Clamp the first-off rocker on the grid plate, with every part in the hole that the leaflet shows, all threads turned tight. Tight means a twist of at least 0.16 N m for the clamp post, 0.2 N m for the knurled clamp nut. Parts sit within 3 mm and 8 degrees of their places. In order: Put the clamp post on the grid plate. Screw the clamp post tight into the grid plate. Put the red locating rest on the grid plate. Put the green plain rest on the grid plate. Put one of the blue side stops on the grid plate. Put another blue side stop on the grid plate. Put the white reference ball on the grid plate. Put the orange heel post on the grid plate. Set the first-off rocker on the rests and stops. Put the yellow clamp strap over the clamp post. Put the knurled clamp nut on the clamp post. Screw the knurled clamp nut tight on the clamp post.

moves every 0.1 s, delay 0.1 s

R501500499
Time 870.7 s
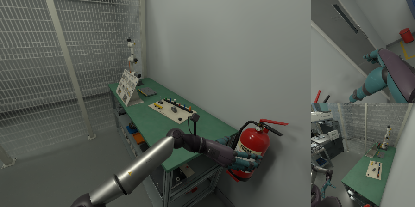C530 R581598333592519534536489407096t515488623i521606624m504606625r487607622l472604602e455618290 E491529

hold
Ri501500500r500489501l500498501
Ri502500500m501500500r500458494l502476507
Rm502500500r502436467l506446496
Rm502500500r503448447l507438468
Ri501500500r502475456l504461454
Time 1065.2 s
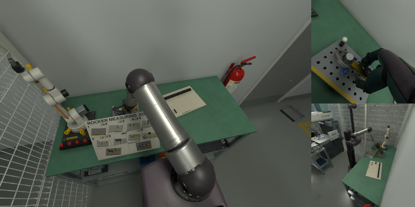C554 R449713391499600500455500589033t516525624i524571625m507576626r490541566l479539560e490585330 E489553

R516500510
R519500508m499492498
R518500505m499492498
R518500503i499499500m500492498
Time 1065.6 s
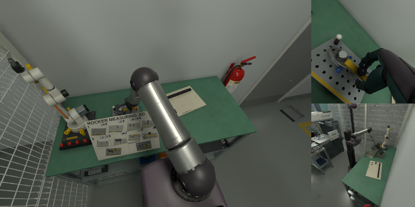C554 R453713394499600500455500589034t515523624i525574626m506571625r490541566l479539560e495585333 E489553

R519500498i498496500
R516500495i498493500m500501500
R506501502i498491499m500504501
R493501512i499490499
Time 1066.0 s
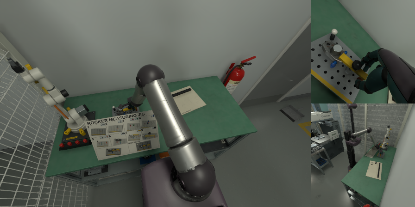C554 R458713394500600500455500589033t515523624i524575626m506568625r490541566l479539560e499584335 E489553

R484501521i499491498
R481499524i500495499m500501500
R488499513i501501500
R494498499i501504501
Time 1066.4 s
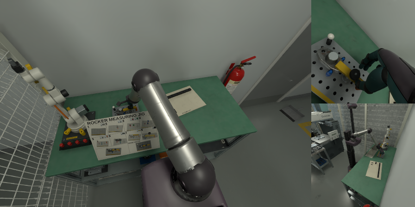C554 R452713401500600499455500589033t514520625i523567625m506570625r490541566l479539560e493589333 E489553

R496498489
R493499487
R489499490t503503499
R486499494
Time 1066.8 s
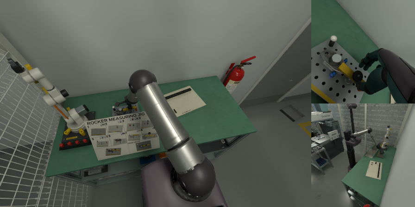C554 R450713398500600500455500589035t512520624i524570626m506571625r490541566l479539560e491588332 E489553

R486499500t505504500
R488498502t506506500
R498498484t505508499
R509498465t503509499
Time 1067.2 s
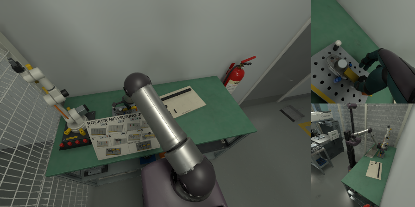C554 R446713397500600500455500589034t517522625i524570626m506571625r490541566l479539560e487589329 E489553

R511499469t500505499
R509499489t498499500
R509500505t497497501
R512500510m499493499
